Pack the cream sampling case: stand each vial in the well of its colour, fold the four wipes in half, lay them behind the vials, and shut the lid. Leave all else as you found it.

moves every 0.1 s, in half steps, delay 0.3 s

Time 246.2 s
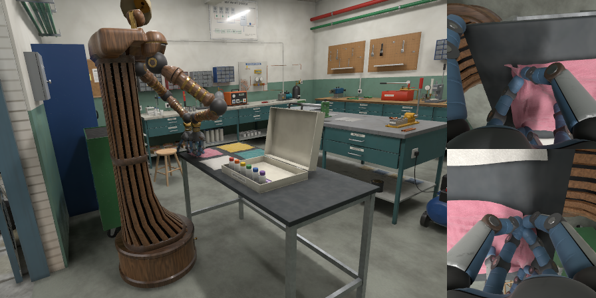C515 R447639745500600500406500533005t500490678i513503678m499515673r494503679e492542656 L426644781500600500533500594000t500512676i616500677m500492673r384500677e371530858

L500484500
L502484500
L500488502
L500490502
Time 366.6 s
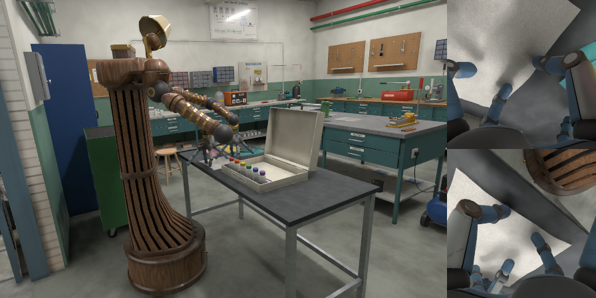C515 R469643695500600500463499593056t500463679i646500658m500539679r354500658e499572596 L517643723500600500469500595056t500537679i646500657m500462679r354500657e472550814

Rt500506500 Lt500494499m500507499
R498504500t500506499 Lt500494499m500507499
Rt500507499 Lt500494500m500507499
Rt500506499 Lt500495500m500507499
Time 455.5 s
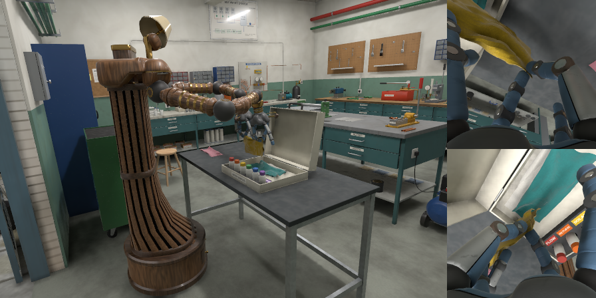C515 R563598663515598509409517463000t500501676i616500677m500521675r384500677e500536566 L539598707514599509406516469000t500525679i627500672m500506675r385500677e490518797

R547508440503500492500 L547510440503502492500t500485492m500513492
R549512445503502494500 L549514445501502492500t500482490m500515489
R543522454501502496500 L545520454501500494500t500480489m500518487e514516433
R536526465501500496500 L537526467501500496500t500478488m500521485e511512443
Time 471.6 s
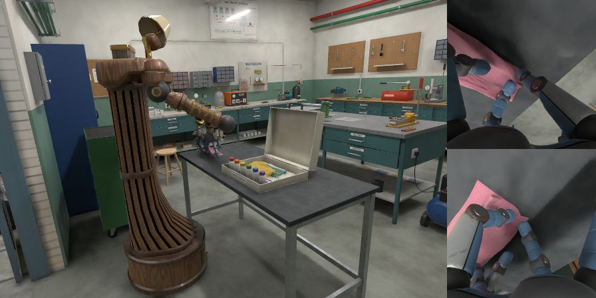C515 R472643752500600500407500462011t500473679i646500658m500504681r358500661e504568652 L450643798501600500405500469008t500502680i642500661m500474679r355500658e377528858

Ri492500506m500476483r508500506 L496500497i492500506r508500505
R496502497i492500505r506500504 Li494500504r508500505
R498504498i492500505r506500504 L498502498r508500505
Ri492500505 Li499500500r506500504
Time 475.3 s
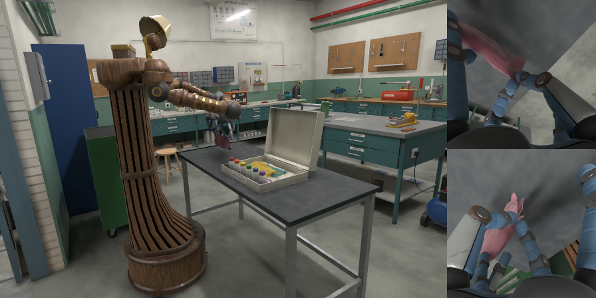C515 R504608753499600500407499463000t500477677i615500677m500497677r384500677e514548649 L479607798500600500405500470000t500500677i626500673m500482676r384500677e401505859

R536486451e507494456 L534486450
R531488452e504496460 L529490452
R525490457 L525492457
R517494466 L519494468
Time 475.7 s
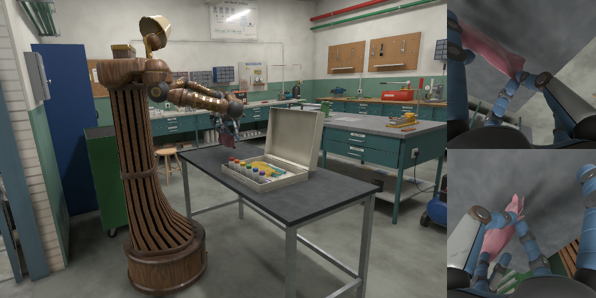C515 R513604743500600500407500463000t500477677i615500677m500497677r384500677e517545639 L488603789499600500405499469000t500500677i626500673m500482676r384500677e415504857

R511496477 L511496477
R504498488
L499498496500500498500
hold
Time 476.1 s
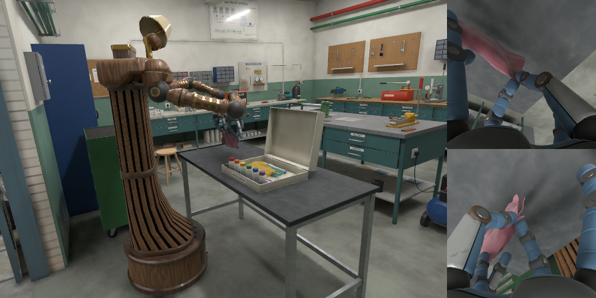C515 R519602734500600500407500462000t500477677i615500677m500497677r384500677e517544630 L494602779499600500405499469000t500500677i626500673m500482676r384500677e427505853

R498498498
hold
hold
R501500496
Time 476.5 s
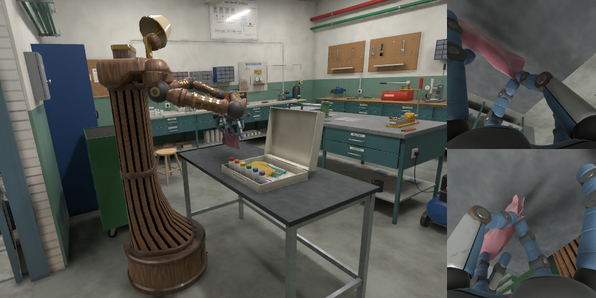C515 R520602733500600500407500462000t500477677i615500677m500497677r384500677e517544630 L495602779500600500405500469000t500500677i626500673m500482676r384500677e427505853

R501498494
hold
hold
hold
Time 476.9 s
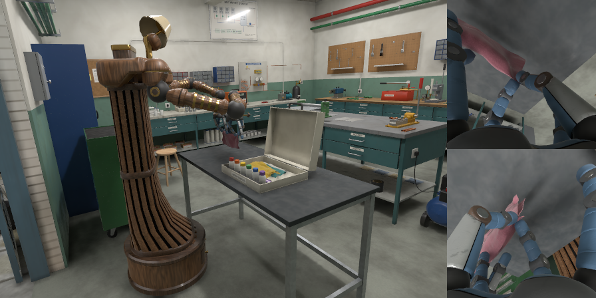C515 R520602733500600500407500463000t500477677i615500677m500497677r384500677e517544629 L495602779500600500405500469000t500500677i626500673m500482676r384500677e427505853

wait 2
R500498486 L502496486
R504496470 L506494471
R511492453 L511492453
R515490440 L515490440e558500476
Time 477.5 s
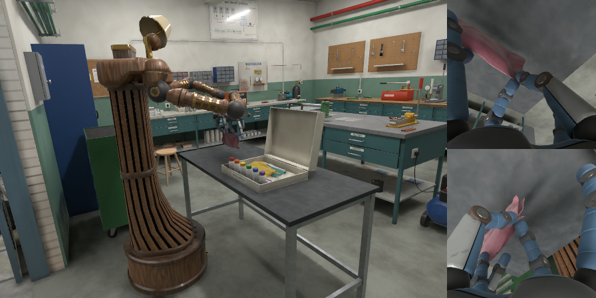C515 R520602733500600500407500462000t500477677i615500677m500497677r384500677e517544629 L495602778500600500405500469000t500500677i626500673m500482676r384500677e427505853

R519490428 L519490428e572498466
R522488420e494494432 L522488420e577504461
R522488418e492490430 L522488418e579508459
R522490420e493472428 L522490418e574506454
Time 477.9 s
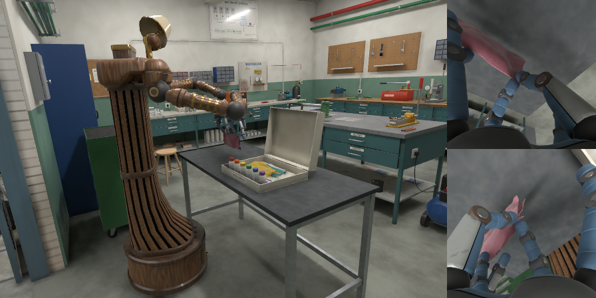C515 R523600722500600500407500462000t500477677i615500677m500497677r384500677e517545620 L498600768500600500405500469000t500500677i626500673m500482676r384500677e436506850

R522494420e493458426 L522492420e572508448
R524492419e489470428 L522492420e574508450
R522494418500500502500e482490433 L522494418e573510444
R524496419 L525496417e567512441
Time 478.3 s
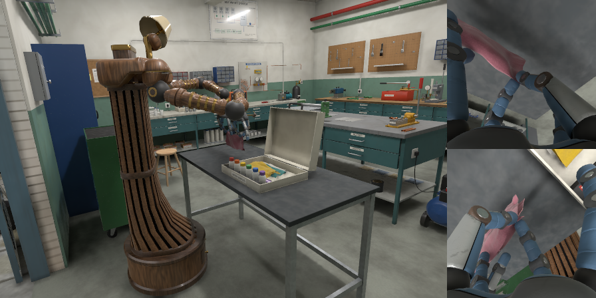C515 R528598704500600500407500462000t500477677i615500677m500497677r384500677e515542603 L503598750500600500405500469000t500500677i626500673m500482676r384500677e452506840

R524498419 L524498419e564514439
R524498421 L524498421e560510438
R524498421 L524498421e558506434
R522500420 L522500420e555510431
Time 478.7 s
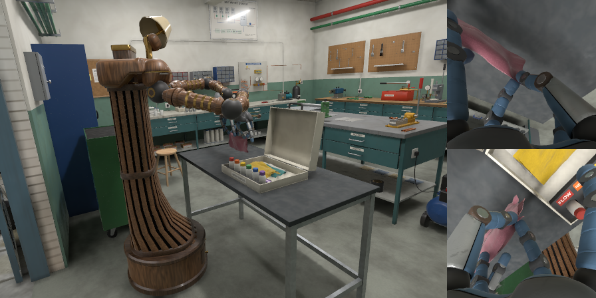C515 R534598686500600501407500462000t500477677i615500677m500497677r384500677e511538587 L509598732500600500405500469000t500500677i626500673m500482676r384500677e468507828

R524500421 L524500423e548514434
R526498423 L526498423e547512432
R526496423498500500500 L526496423e543508430
R526498423 L526500423e542510425
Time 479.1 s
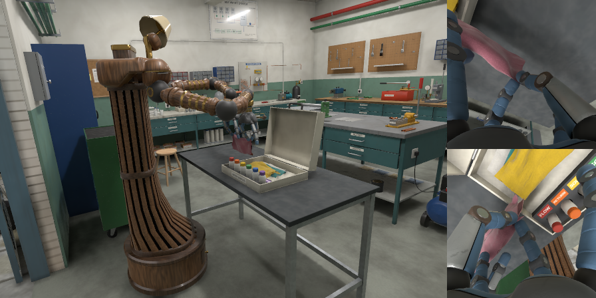C515 R539598669499600501407500462000t500477677i615500677m500497677r384500677e504537573 L514598714500600501405500469000t500500677i626500673m500482676r384500677e481508813

R526500423 L526502423e535514428
R530496424 L527496425e533508426
R529502426 L529502426e529514428
R533498426 L533500426e527510425
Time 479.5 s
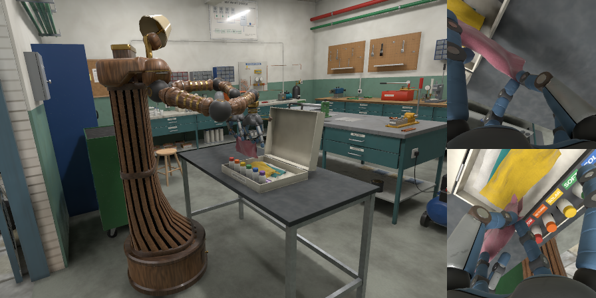C515 R546597651499600500407499462000t500477677i615500677m500497677r384500677e496536561 L521597697499600501405500469000t500500677i626500673m500482676r384500677e490511797

R531508428 L529508428e523512427
R531508430e490498488 L531508430e519514424
R525518439e493498493 L527518439e516520432
R519524452e484512487 L521526453e510522445
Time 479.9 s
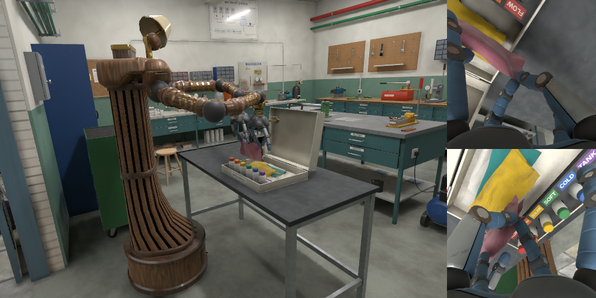C515 R553598634499600500407499462000t500477677i615500677m500497677r384500677e489535553 L528598680499600501405500469000t500500677i626500673m500482676r384500677e497512780

R511526469 L512528472
R504524486 L504526486
R500516498 L500518498
R500512502 L498514502
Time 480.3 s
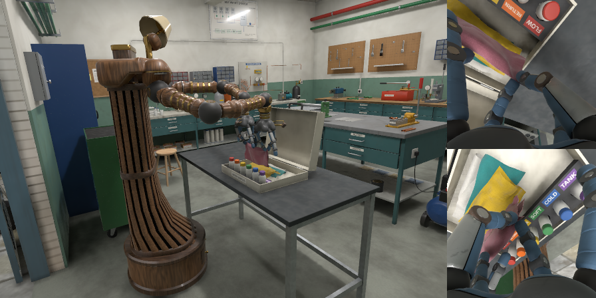C515 R559603621499600500407499462000t500477677i615500677m500497677r384500677e485535548 L534603667499600501405500469000t500500677i626500673m500482676r384500677e500515765

R500516502 L497516504
R500522502 L499522504
R501526504 L503526505
R503528505 L503528505e499518494
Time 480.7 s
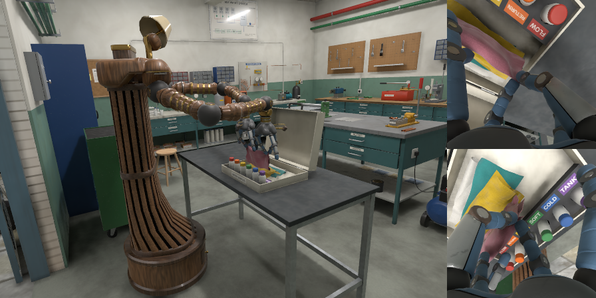C515 R560608620499600500407499462000t500477677i615500677m500497677r384500677e484539549 L534608666500600500405500469000t500500677i626500673m500482676r384500677e501519763

R505530507 L505530505e499518494
R507530509 L507530507e499520496
R509528509 L509530509e499520496
R511524508 L511526510e499516496
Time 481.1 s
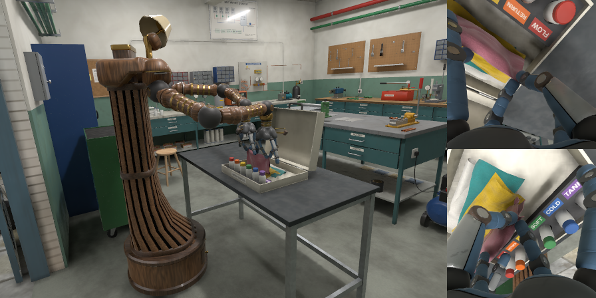C515 R561614620499600500407499462000t500477677i615500677m500497677r384500677e484541550 L535614666500600500405500469000t500500677i626500673m500482676r384500677e500522763

R511526510 L511526510e499518494
R513526510 L513524510e499518494
R514522512 L516522513e499516494
R518520513 L518522515
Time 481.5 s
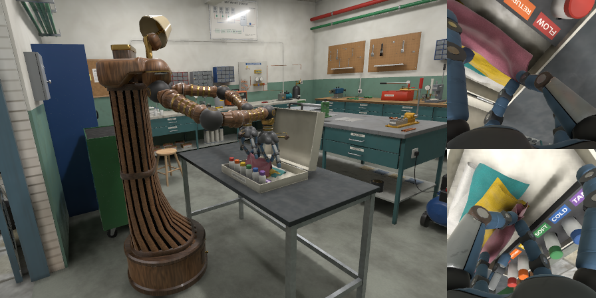C515 R563621622499600500407499462000t500477677i615500677m500497677r384500677e485544552 L538621668500600500405500469000t500500677i626500673m500482676r384500677e500525762

R520518513 L520520515
R520518515 L520518515
R520516515 L520516515
R522514515 L522514515
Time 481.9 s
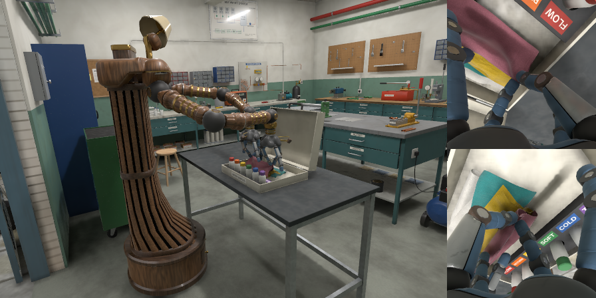C515 R567626624499600500407499462000t500477677i615500677m500497677r384500677e488547556 L542626670500600500405500469000t500500677i626500673m500482676r384500677e500528762

R522512515 L524512516
R524510516 L524510516
R522508515 L522508515e502504488
R518506515 L518506513
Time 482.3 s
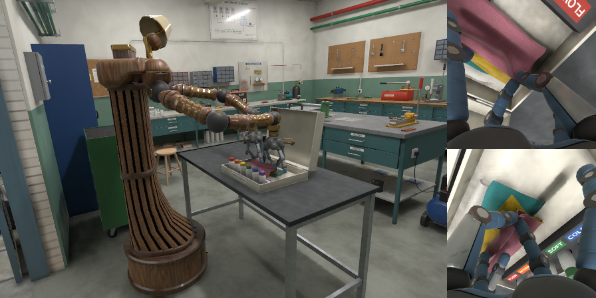C515 R573630627499600500407499462000t500477677i615500677m500497677r384500677e492548561 L548630674500600500405500469000t500500677i626500673m500482676r384500677e499531762

R513502510 L513504510
R509500507 L507502507
R503498505500500498500 L503498505
hold
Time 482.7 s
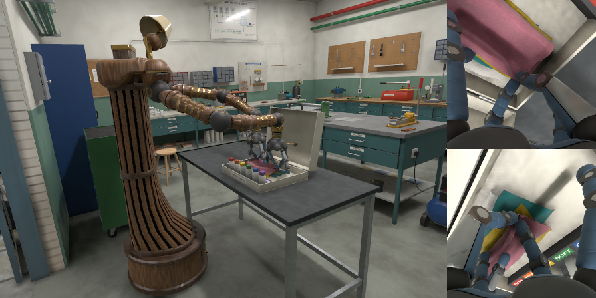C515 R578633630499600500407499462000t500477677i615500677m500497677r384500677e495549566 L553632676500600500405500469000t500500677i626500673m500482676r384500677e499532761

L498498502
hold
hold
hold
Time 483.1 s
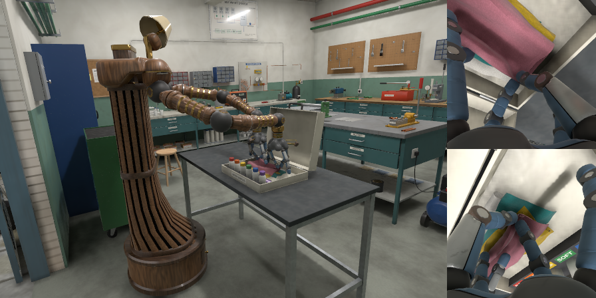C515 R579633631500600500407500462000t500477677i615500677m500497677r384500677e496549568 L554633677500600500405500469000t500500677i626500673m500482676r384500677e499532761

R497496504 L495498503
R497496506 L495498505
hold
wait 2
R499498504t500516491i502500499m500479484r499500500 L500498502t500486490i504500497m500521488r499500499
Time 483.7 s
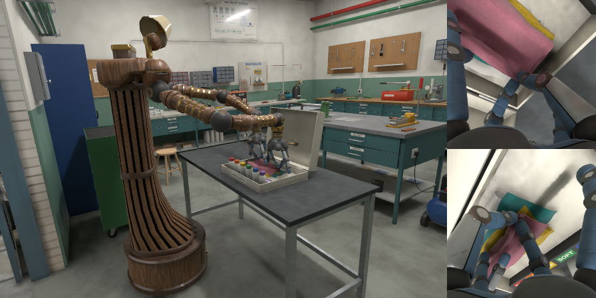C515 R579633631500600500407500462000t500477677i615500677m500497677r384500677e496549568 L554633677500600500405500469000t500500677i626500673m500482676r384500677e499532762

R501498504t500508495i512500494m500497494r488500494 L501498504t500500496i510500493m500510494r488500494
R503498505t500497500i521500489m500524504r480500489 L503498505t500520501i517500487m500495501r481500489
R505496505t500491502i523500486m500533503 L505498507t500526502m500486503r473500482
R507496507t500488503i518500488m500535503r484500489 L505498507t500527503i511500491m500483505
R505496507t500492502i507500494m500521501r486500489e514494516 L507496507m500488503r487500490
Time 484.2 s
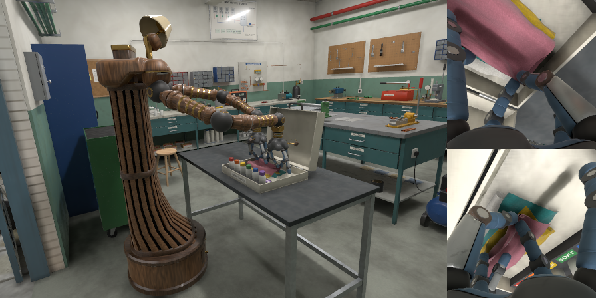C515 R579633632500600500407500462001t500478677i621500674m500499676r379500674e497549568 L554633678500600500405500469000t500503676i629500671m500483675r378500675e499533762

R505498507i505500496m500509500e512494514 L507496505i505500496m500496501
R505498507i505500496 L505498505t500502500
R505498505 L505498507i505500496
R505496505t500501500i505500496 L505498507i505500495
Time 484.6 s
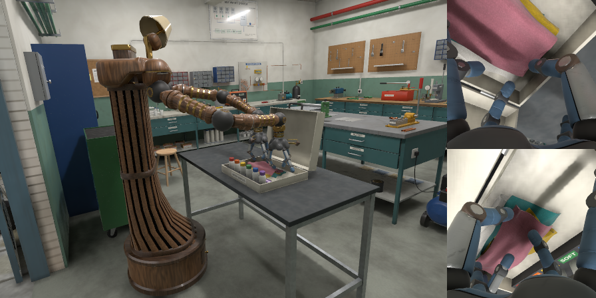C515 R581632633500600500407500462044t500468679i639500664m500532679r358500661e498548570 L556632679500600500405500469043t500531679i639500664m500468679r355500658e499533762

R505496505i504500496 L503498505
R503496505 L501496504
R499490504 L499490504i503500497
R498482502i501500499 L498482502i503500497
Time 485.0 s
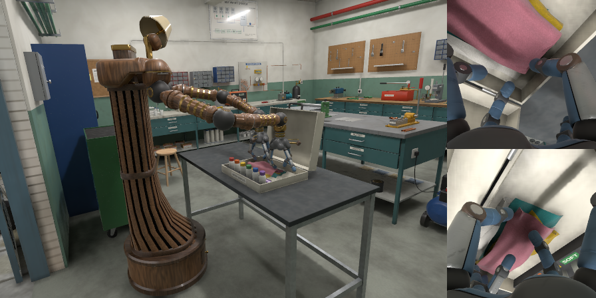C515 R583632634500600500407500462044t500468679i644500660m500532679r354500658e499548571 L558633680500600500405500469044t500532679i643500660m500468679r354500658e499533762

R496470501 L496470501i503500497e505484493
R496460501 L496460499i503500497
R492452499 L494452499i503500497
R489448494 L488450498i503500497
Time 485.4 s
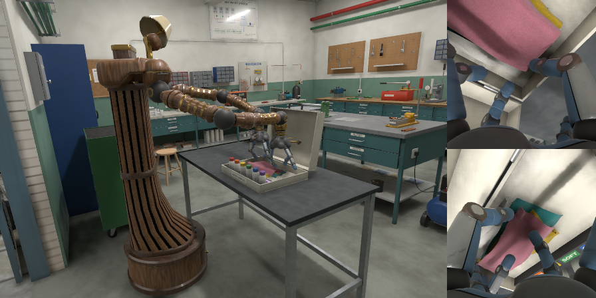C515 R583630634500600500407500462044t500469679i646500657m500532679r354500658e500547572 L558630680500600500405500469044t500532679i641500662m500468679r354500658e499532762

R483450491 L481450493i503500497
R477454489 L475452488i503500497e502478500
R472456486 L470458487i504500496e502474500
R468460483 L468462487
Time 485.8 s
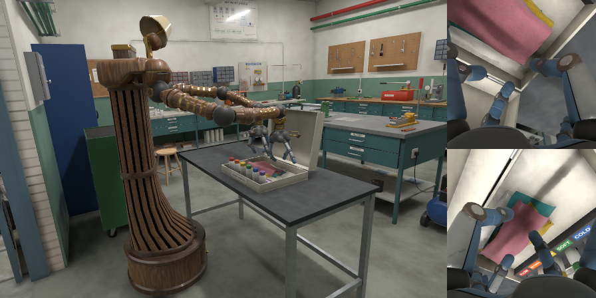C515 R582620633500600500407500462044t500469679i646500657m500532679r354500657e500543569 L557620679500600500405500469044t500532679i638500664m500468679r354500658e500527764

R468468485e489484478 L468468487i506500495
R472474486 L469474489
R477480489 L475480490
R483486493 L483486493i505500496
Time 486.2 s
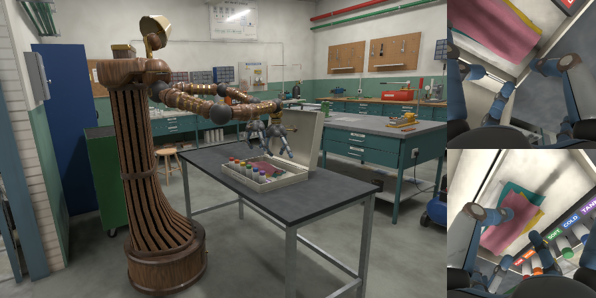C515 R576611629500600500407500462044t500469679i646500657m500532679r354500657e496540563 L550611676501600500405501469044t500532679i637500665m500468679r354500658e500521766

R490492499 L490494499i505500496
Li505500496
Li505500496
hold
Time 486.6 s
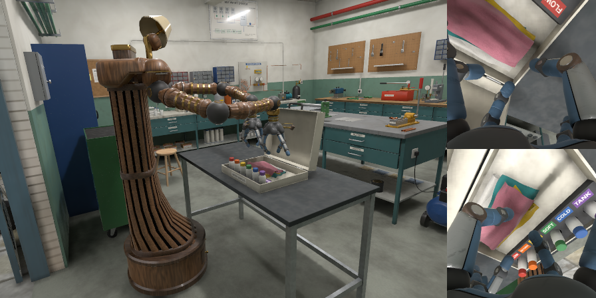C515 R572608627500600500407500462044t500469679i646500657m500532679r354500657e493537558 L546608674500600500405501469044t500532679i640500663m500468679r354500658e500519766

L496496501
R496490499e503492507 L496488499e503494494
R496476499e503478507 L498476502i502500498e503480494
R498460502e505464507 L498462502e501464492
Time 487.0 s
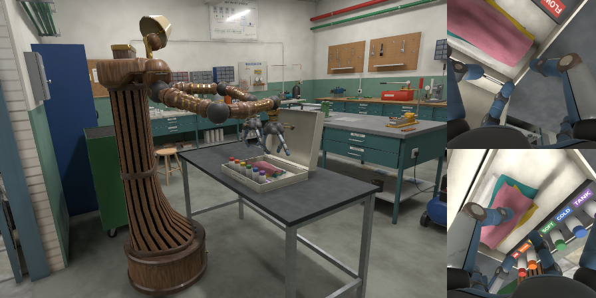C515 R572608627500600500407500462044t500469679i646500657m500532679r354500657e493537558 L546608674500600500405500469044t500532679i644500659m500468679r354500658e500519766

R497450504e505458507 L496452501e501458494
R497440504e505452505 L496442501i503500497e501454494
R496446501e505454505 L498446502e501458496
R498456502e505460507 L498456502e501464494
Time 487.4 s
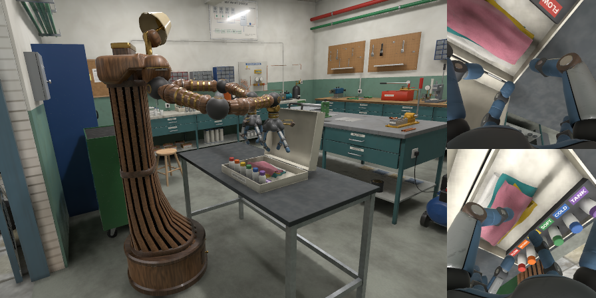C515 R572601627500600500407500462044t500469679i646500657m500532679r354500657e493532558 L546601674500600500405500469044t500532679i644500660m500468679r354500658e500513766

R498460502e505462507 L498460502e501466494
R498460502e505464507 L498460502e501466494
R498460502e505464507 L498460502e501466494
R498460502e505464507 L498462502e501466494
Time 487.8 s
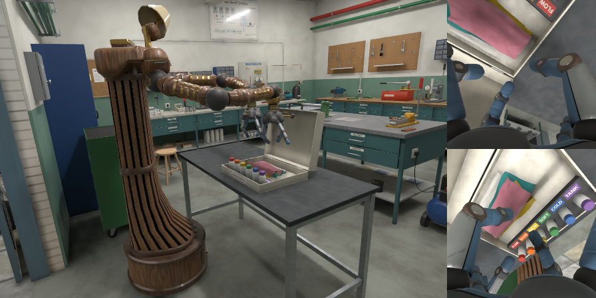C515 R572590627500600500407500462044t500469679i646500657m500532679r354500657e493522558 L546591674500600500405500469044t500532679i644500660m500468679r354500658e500503766

R496468501e505468507 L496470501e501470492
R496484501e503482507 L496484501e501484492
R498496502
hold
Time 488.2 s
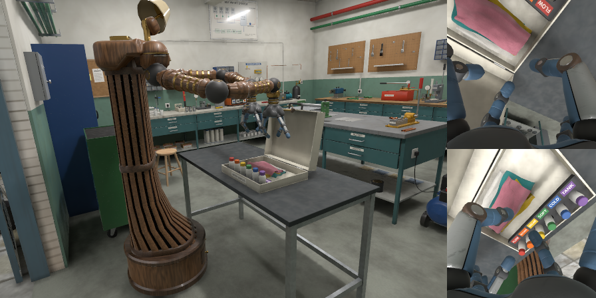C515 R572582627500600500407500462044t500469679i646500657m500532679r354500657e493513558 L546582674500600500405500469044t500532679i644500660m500468679r354500658e500494766

hold
hold
R497484504t500502500m500499500 L488494512
R499472508500500498500t500505500m500496500 L478492525500498500500
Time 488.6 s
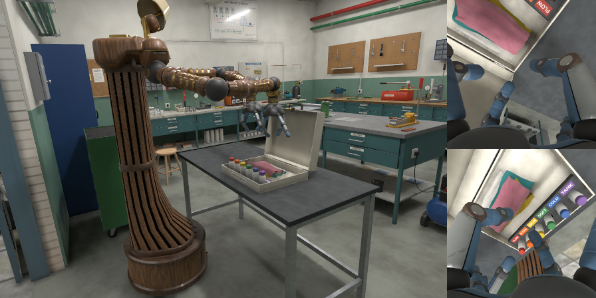C515 R572582627500600500407500462044t500469679i646500657m500532679r354500657e493511558 L546582674500600500405500469044t500532679i644500660m500468679r354500658e500492766

R502456512503498496500t500505500 L465490541
R506442515503498494500m500496500 L455488554500496500500e488490555
R508428517501498494500t500502499m500498499e511470506 L448484563498494500500e480486568
R505424519503496494500t500508496i496500504m500489495r504500503e515462510 L441482568e479490576
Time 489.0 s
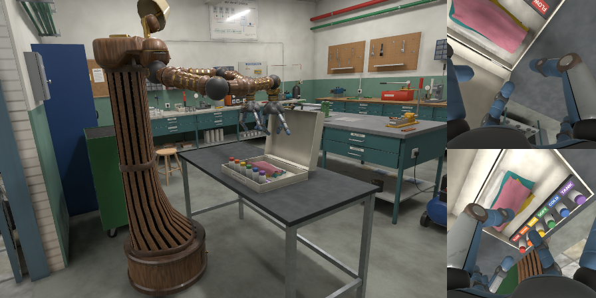C515 R572578628501600501407501462039t500472679i646500657m500531679r354500657e493510558 L543581677500600500405500468044t500532679i644500660m500468679r354500658e500492769

R507420519503496494500t500501500i500500501m500499500r500501500e515460510 L441482570500496502500e475490573
R507424519503498494500t500506497i496500503m500491496r503500503e516466513 L441488572502494502500e473492573
R511422520503498494500t500510495i495500504m500485492r507500506e514464512 L444488575500494502500e469494572
R513424522503498494500t500497501i502500498m500502502r499500499e519466519 L446492577500496502500e465490574
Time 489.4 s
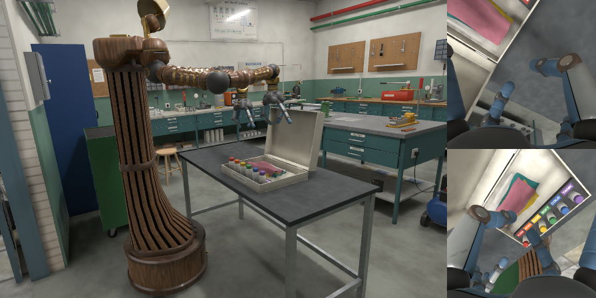C515 R575560632506600503409506460025t500478677i645500659m500523676r356500659e495501558 L530577693501600499406501465044t500532679i644500660m500468679r354500658e494488790

R518428527503498494500t500498502i505500495m500502502r498500498e521468523 L450496579500496502500
R524434532503498494500t500491505i504500496m500511507r494500495e522470528 L453500582502494502500
R533440537503498492500i505500496m500506503e525470534 L455502582502494502500
R538446540503500492500i503500497 L457502583500496502500
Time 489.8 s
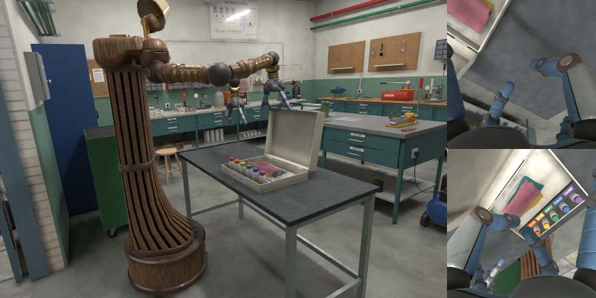C515 R578546636509599505410511459017t500481675i639500663m500517674r358500661e497495559 L520576707501600499408501462044t500532679i644500660m500468679r354500658e487486803

R544452543503500494500i503500497 L457504583500496502500
R546458545503500494500t500499500i505500496 L455504582502494502500
R549468548503500492500i507500494 L455502582502494500500
R554478546503500492500 L455502582500496500500e430488560
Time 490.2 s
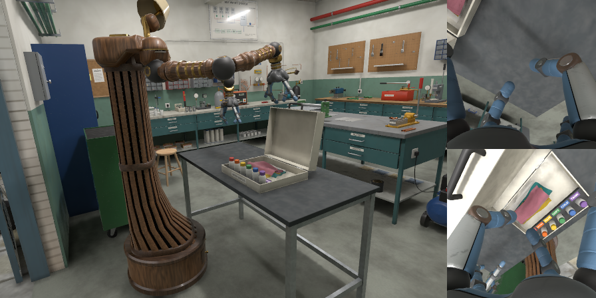C515 R586533644514599508410516458030t500475679i640500663m500525679r354500657e502488566 L511576726500600499409500458044t500532679i644500660m500468679r354500658e476484819

R556494545e532488568 L455502582500496500500
R558508543e530492571 L458502581502496502500
R555516539e528500571 L461502573502496502500
R546520533e523504564 L464502563500496500500
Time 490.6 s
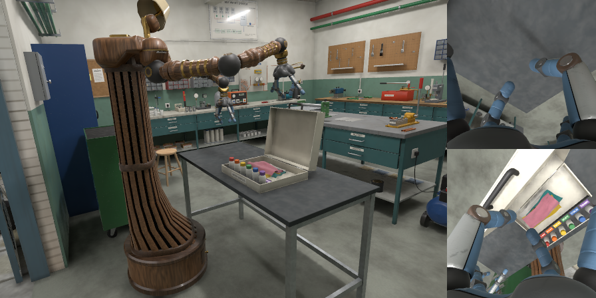C515 R599528654517598510411520458032t500474679i645500659m500526679r354500657e509484578 L501577744500600499411500455044t500532679i644500660m500468679r354500658e460483835

R533516523 L473500548500496500500
R520510513 L481500532
R510504503 L490498513
L496498501
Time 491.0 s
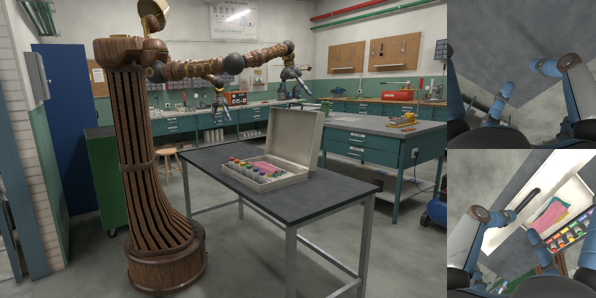C515 R610532663517598510411520458032t500474679i646500658m500526679r354500657e515483592 L494578759500600499412500452044t500532679i644500660m500468679r354500658e444481846

hold
hold
hold
hold
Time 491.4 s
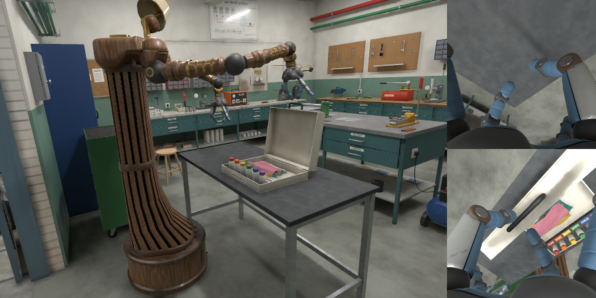C515 R613532664518598510411520459032t500474679i646500658m500526679r354500657e517483596 L492578763500600499413500452044t500532679i644500660m500468679r354500658e439480848

L498498498
L499498496
hold
hold
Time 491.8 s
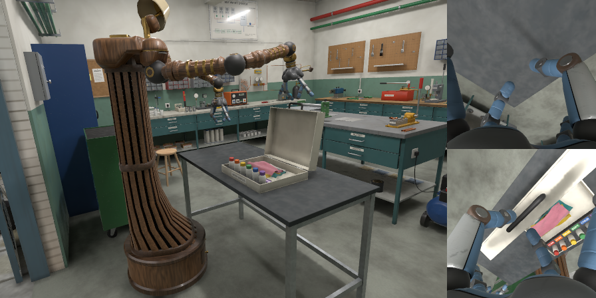C515 R613533664518598510411520459032t500474679i646500658m500526679r354500657e517483596 L492578762500600499413500451044t500532679i644500660m500468679r354500658e439480848

hold
R496500497
R498504498
R498508500
R498510500
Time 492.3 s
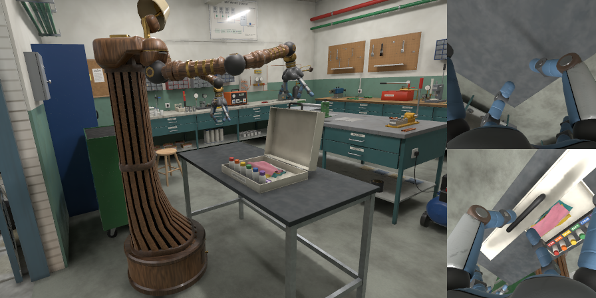C515 R613533664518598510411520459032t500474679i646500658m500526679r354500657e517483596 L492578762500600499413500452044t500532679i644500660m500468679r354500658e439480848

R500510500
R500510500
R498508500
R498508500
